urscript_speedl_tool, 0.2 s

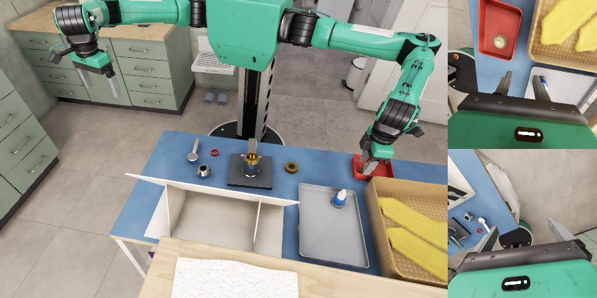R -398 458 711, 0 100 0, -90 0 44, 110. L 450 637 531, 1 100 1, -19 1 -98, 46. Camera 759, -1 72 69, 100 1 0

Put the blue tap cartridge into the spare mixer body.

speedl(in_tool([-0.001, 0.001, 0.000, 0.00, 0.00, 0.00]), a=5) # right
rq_move(0) # right
speedl(in_tool([-0.129, 0.186, 0.007, 0.00, 0.00, 0.00]), a=5) # left
rq_move(148) # left
